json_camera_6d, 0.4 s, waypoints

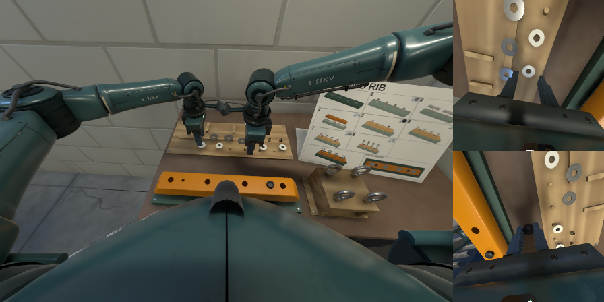R 77 -10 495, 0 62 79, 7 -79 61, 21. L -101 -51 586, 0 62 79, -6 79 -61, 40. Base. Head 0 52. Camera 1336, 0 -62 -79
{"right": {"position": [0.077, -0.010, 0.495], "rotation": [-0.998, -0.050, 0.044, 0.066, -0.787, 0.614], "gripper": 0.021}, "left": {"position": [-0.101, -0.051, 0.586], "rotation": [0.998, 0.047, -0.039, -0.061, 0.786, -0.615], "gripper": 0.040}, "base": [0.000, 0.000, 0.000], "head": [0.001, 0.907]}

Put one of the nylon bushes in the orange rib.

{"right": {"position": [-0.054, 0.040, 0.443], "rotation": [-0.998, -0.052, 0.041, 0.066, -0.786, 0.615], "gripper": 0.012}, "left": {"position": [-0.102, -0.050, 0.586], "rotation": [0.998, 0.047, -0.038, -0.061, 0.786, -0.615], "gripper": 0.040}, "base": [0.000, 0.000, 0.000], "head": [0.003, 0.907]}
